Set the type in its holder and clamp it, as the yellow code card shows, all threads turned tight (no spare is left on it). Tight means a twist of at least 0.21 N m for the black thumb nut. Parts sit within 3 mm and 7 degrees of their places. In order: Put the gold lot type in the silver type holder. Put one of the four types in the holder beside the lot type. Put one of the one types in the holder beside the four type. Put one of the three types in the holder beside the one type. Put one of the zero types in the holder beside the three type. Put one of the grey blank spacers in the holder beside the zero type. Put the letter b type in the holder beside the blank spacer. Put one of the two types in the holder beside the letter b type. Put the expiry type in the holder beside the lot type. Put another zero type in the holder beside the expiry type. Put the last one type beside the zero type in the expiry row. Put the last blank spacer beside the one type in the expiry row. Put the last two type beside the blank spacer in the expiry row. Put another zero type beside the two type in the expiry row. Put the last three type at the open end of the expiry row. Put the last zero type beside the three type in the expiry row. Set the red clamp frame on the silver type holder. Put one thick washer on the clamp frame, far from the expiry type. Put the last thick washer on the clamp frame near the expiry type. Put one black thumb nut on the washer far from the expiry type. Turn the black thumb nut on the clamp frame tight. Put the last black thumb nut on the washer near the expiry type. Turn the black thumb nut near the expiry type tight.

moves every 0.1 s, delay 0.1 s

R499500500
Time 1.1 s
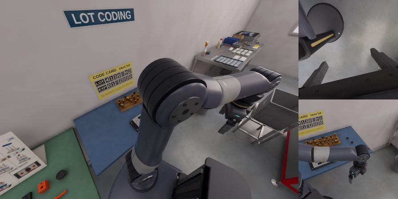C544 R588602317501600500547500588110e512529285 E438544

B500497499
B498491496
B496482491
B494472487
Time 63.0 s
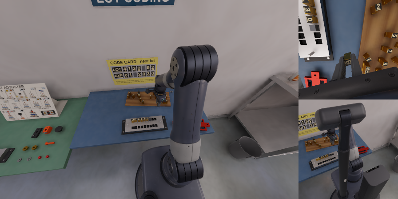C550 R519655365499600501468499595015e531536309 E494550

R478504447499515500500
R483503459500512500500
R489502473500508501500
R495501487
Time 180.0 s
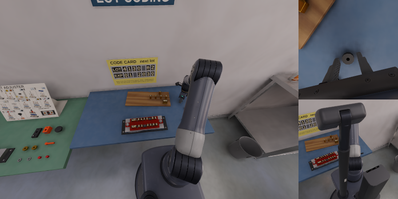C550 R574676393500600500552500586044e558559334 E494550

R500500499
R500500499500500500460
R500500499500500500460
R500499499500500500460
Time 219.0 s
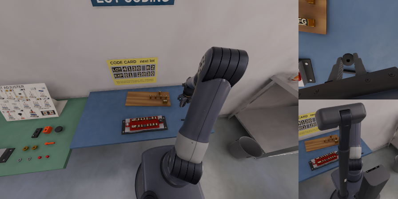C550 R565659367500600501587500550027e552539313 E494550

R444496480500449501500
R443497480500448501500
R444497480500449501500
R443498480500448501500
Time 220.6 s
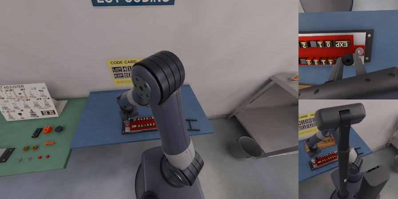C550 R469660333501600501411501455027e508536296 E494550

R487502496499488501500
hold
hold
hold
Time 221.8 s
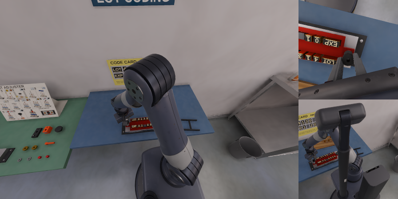C550 R463662332500600500419500442027e503538296 E494550

R501503499
R501504500
R501505500
R501505500
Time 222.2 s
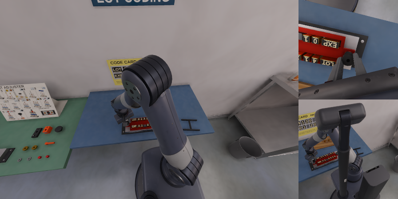C550 R463664332501600501419501441027e502539297 E494550

R501504499
R501502500
hold
hold
R501502500500524501500
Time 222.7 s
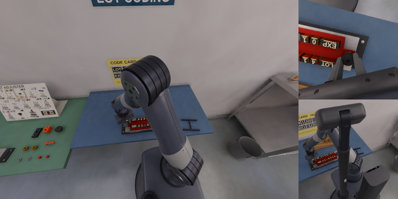C550 R463665332501600501419501441027e501539298 E494550

R501502500500549501500
R501502500500559501500
R501502500500561501500
R501502500500561500500
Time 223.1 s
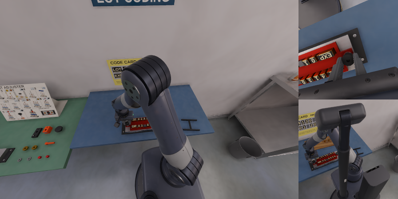C550 R463665332500600500400500506027e501539298 E494550

R501502500501561500500
R501502500501560500500
R501502500500561500500
R501502500500560500500
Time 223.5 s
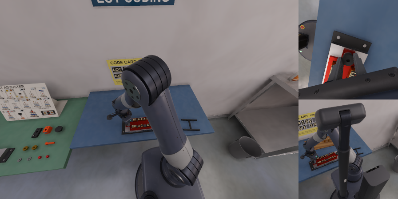C550 R463665332500600500434500575027e501539298 E494550

R501501500501561500500
R501501500500561500500
R501501500500561500500
R501501500500561499500
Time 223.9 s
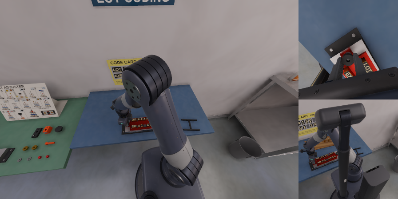C550 R463665331499600500528500596027e502539298 E494550

R501501500500561499500
R501501500500561499500
R501501500500561500500
R501501500500560500500
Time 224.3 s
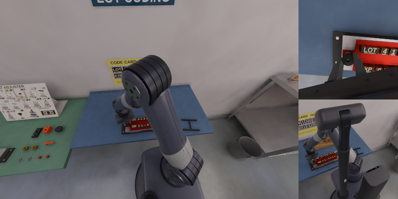C550 R463665331499600501592500538027e502539298 E494550

R501501501500561499500
R501501501500561499500
R501501501500560499500
R501501501500560499500
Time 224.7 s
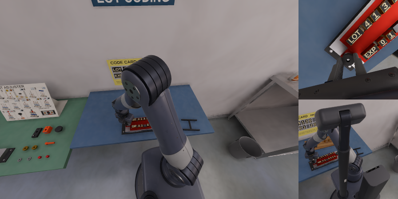C550 R463665331500600501588501452027e501539298 E494550

R501500501500561500500
R501500500500560500500
R501500500500561500500
R501500500499561500500
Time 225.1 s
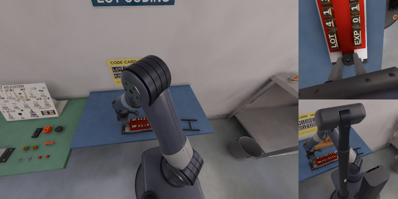C550 R463665331500600501528501404027e501539298 E494550

R502500500499556500500
R502500500500536500500
hold
R501500500499502500500
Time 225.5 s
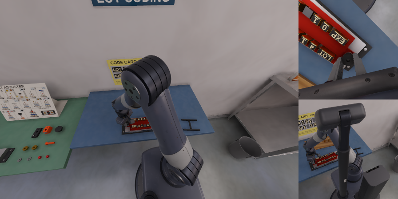C550 R463665331500600501453501412027e501539298 E494550

hold
hold
R501500500500500500510
R501500500500500500508
hold
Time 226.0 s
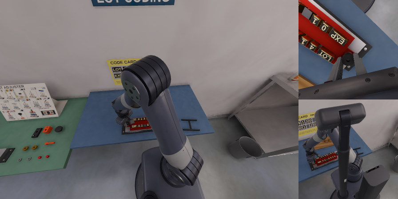C550 R463665332500600501453501412033e501539298 E494550

hold
R501499500500496500500
R501499500500477500500
R501499499500455500500
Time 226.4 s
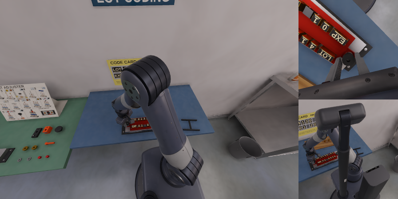C550 R463665332500600501459501409035e501539298 E494550

R501499499500445500500
R501500500499444500500
R501500500499444500500
R501500500500443501500
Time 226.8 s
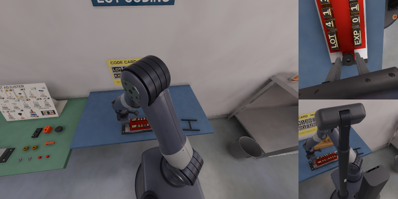C550 R463665332501600500537500407035e501539298 E494550

R501499499500443501500
R502499499500444500500
R501499499500444500500
R501499500500444500500
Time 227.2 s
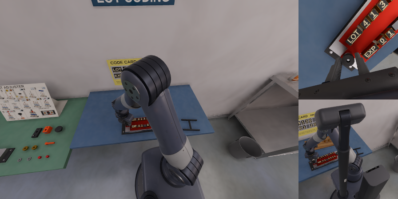C550 R463665331500600501594500466035e501539298 E494550

R501500500500443500500
R501500500500442500500
R502500500500443500500
R502499500500443500500
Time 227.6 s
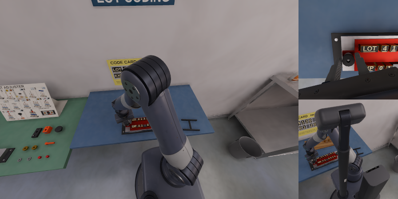C550 R463665331500600501587500549035e501539298 E494550

R501499499499444500500
R501499499499443500500
R501500500500444500500
R501499500500443501500
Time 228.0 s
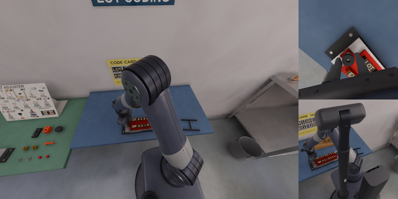C550 R464665331500600500521500598035e501539298 E494550

R501499500500444501500
R501499500500444500500
R501500500500443500500
R501500500500443500500
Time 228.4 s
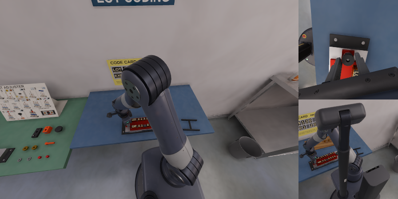C550 R463665331500600500450500586035e501539298 E494550

R501499500500443501500
R501499500500443501500
R501499500500444500500
R501500499500448500500
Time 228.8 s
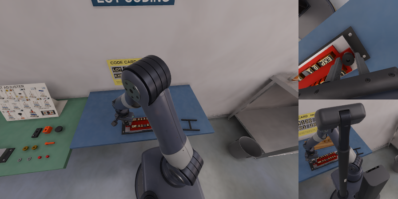C550 R463665332500600500402500519035e502539298 E494550

R501500499500468501500
R501499500500488501500
R501499500
hold
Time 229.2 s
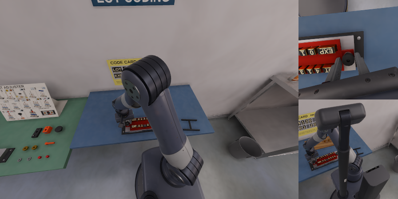C550 R463665332500600500405500469035e501539298 E494550

hold
hold
R501499500500500500465
hold
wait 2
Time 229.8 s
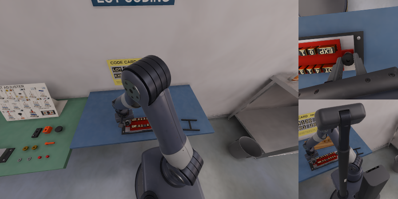C550 R463665332500600500405500469028e501539298 E494550

hold
hold
R501500500500513500500
R501500500500535500500
R501500500500551500500
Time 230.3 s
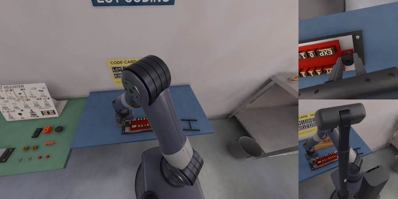C550 R463665332500600500401500484027e501539298 E494550

R501500500500556500500
R501500500500557499500
R501500500500557499500
R501500500500556499500
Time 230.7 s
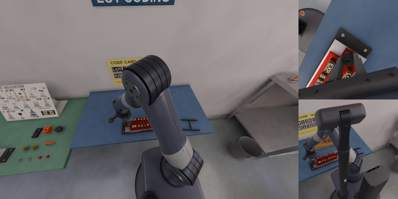C550 R463665332499600500422499562027e501539298 E494550

R501500500500557499500
R501500500500557499500
R501500500500556499500
R501500500500557500500
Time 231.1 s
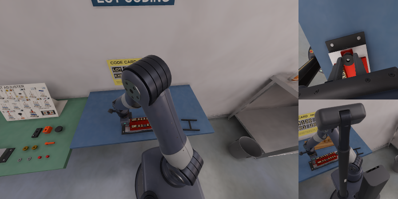C550 R464665331499600501495499600027e502539298 E494550

R500500500500557500500
R500500500499556500500
R500500500499557500500
R501500500500558500500
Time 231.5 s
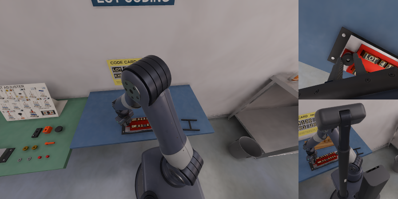C550 R463665331500600501564500577027e501539298 E494550

R501500500500557500500
R501500500500557500500
R501500501500556500500
R501500501500557500500
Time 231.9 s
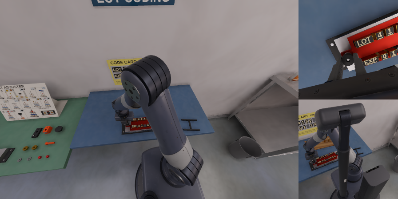C550 R463665331500600501600500502027e501539298 E494550

R501500501500558500500
R501500501500558500500
R501500501500557500500
R501500501500556500500
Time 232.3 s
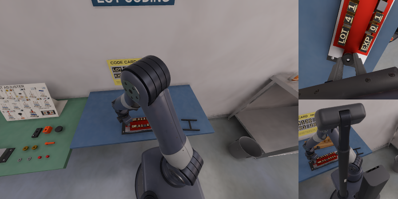C550 R463666331500600500559500419027e501539298 E494550

R501500501501557500500
R501500500501557500500
R502500500500556500500
R502500500500544500500
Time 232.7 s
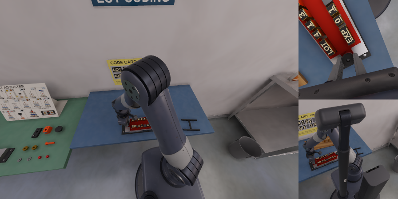C550 R463666331500600500478500402027e501539298 E494550

R502500500500522500500
hold
hold
R501500500500500499510
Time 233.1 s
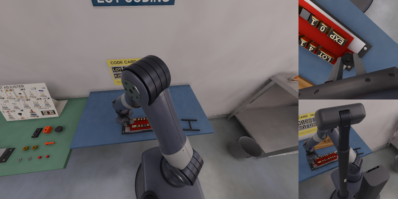C550 R463666331500600500450500413027e501539298 E494550

R501500500500500499508
hold
hold
R501499500500496501500
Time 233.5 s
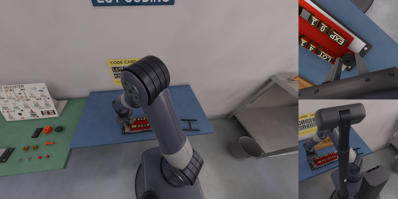C550 R463666332501600500450500413035e501540298 E494550

R501499500500476501500
R502499499500455500500
R501499499500445500500
R501499500500443500500
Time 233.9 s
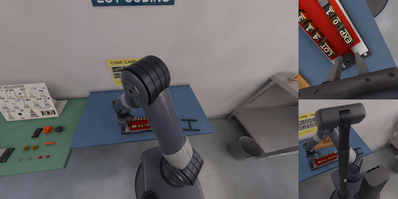C550 R463666331500600500493500400035e501540298 E494550

R501500500500443500500
R501500499500443501500
R501499499500444501500
R501499500500444500500
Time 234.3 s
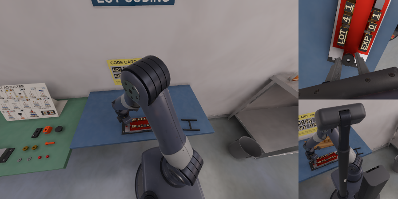C550 R463666331500600501570501429035e501539298 E494550

R501500500500444500500
R501500500500443500500
R502499500500443500500
R502499499500443500500
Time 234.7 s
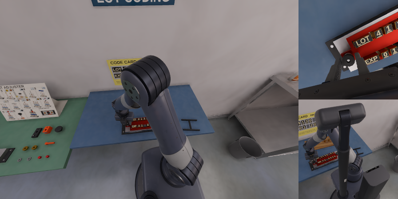C550 R463666332500600501600500505035e501539298 E494550

R501499499500444500500
R501499500500443500500
R501500500500443500500
R501500500500443500500
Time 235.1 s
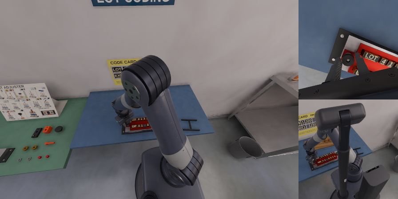C550 R463666332500600501562499578035e501539298 E494550

R501500500500443500500
R501499500499444500500
R501499500499444500500
R501499500500444500500
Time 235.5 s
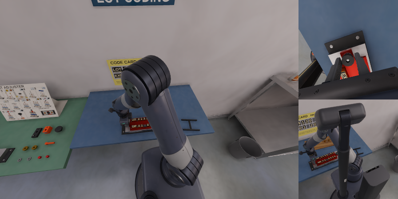C550 R463666332500600500492500600035e501539298 E494550

R501499500500444501500
R501499499500442501500
R501500500500443500500
R501500500501444500500
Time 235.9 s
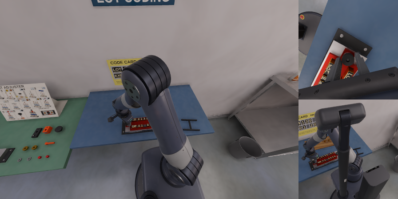C550 R463666331500600500414500552035e501539298 E494550

R501500500500443500500
R501499499500446500500
R501499500500466501500
R501499500
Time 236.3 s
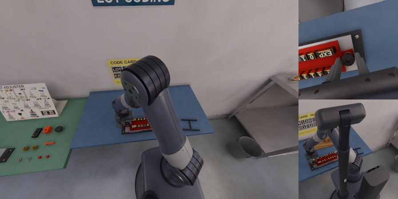C550 R463666332500600500403501476035e501540298 E494550

R501499500500499500500
hold
R501500499500500500500
R501500499500500500465
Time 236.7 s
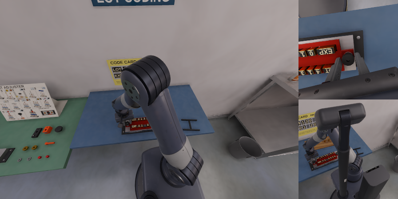C550 R463666332500600500404500472035e501539298 E494550

hold
R501499500
hold
R501499500500504500500
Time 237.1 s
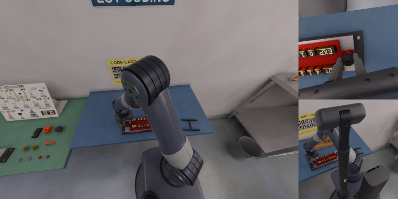C550 R463666331500600500404500472027e501540298 E494550

R501499500500523500500
R501499500500544500500
R501499500500554500500
R501499500500557500500
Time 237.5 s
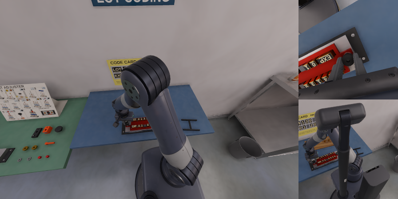C550 R463666331500600500401500515027e501540298 E494550

R501499500500557500500
R501499500500556500500
R501499500500556500500
R501499500501556500500
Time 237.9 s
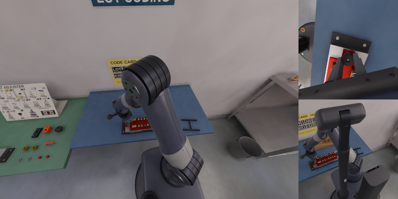C550 R464666331500600500447500584027e501539299 E494550

R501499500501557500500
R501499500500557500500
R501499500500556500500
R501499500500557500500
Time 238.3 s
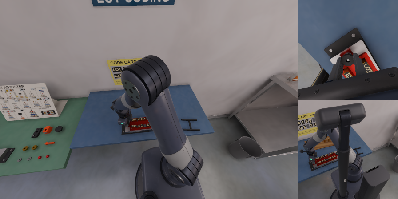C550 R464666331499600500528500596027e501539298 E494550

R501499500500556500500
R501499500500556500500
R501499500500556500500
R501499500500556500500
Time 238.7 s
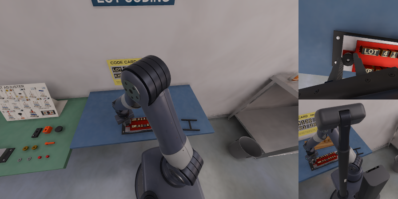C550 R464666331500600501590500543027e501539298 E494550

R501499500500557500500
R501499500500557500500
R501499500500556500500
R501499500500557500500
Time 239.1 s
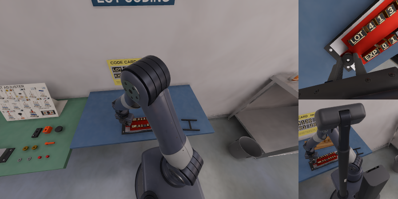C550 R463666331500600501596500471027e501539298 E494550

R501499500500557500500
R501499500500556500500
R501499500500557500500
R501499500500556500500
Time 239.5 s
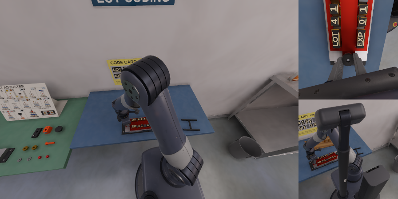C550 R463666331500600501531501405027e501539298 E494550

R501499500500556500500
R501499500500553500500
R501499500500533500500
hold
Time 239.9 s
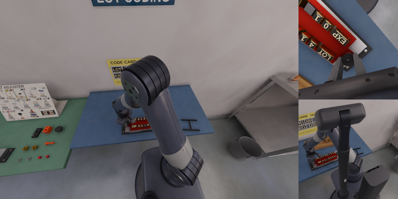C550 R463666331500600501455500411027e501540298 E494550

hold
R501499500500500500500
hold
R501499500500500500510
R501499500500500500508
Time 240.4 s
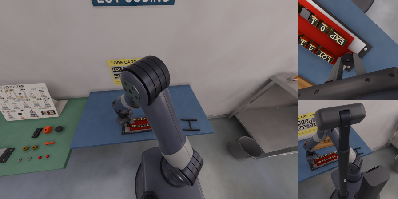C550 R463666331500600501452501413028e501540298 E494550

hold
hold
R502500499500496500500
R502500500500476500500
R501499500500456500500
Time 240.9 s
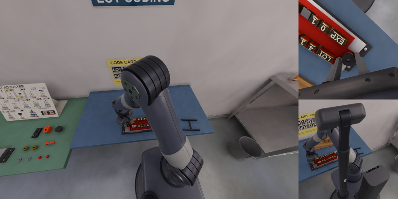C550 R463666331500600501454501411035e501540298 E494550

R501499500500446500500
R501499499500443500500
R501499499500444500500
R501499500500443500500
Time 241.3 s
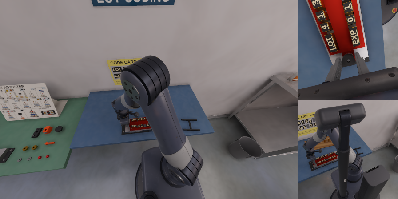C550 R463666332500600501515501401035e501540298 E494550

R501500500499443500500
R501500500499443500500
R501500499500443500500
R501499499500443501500
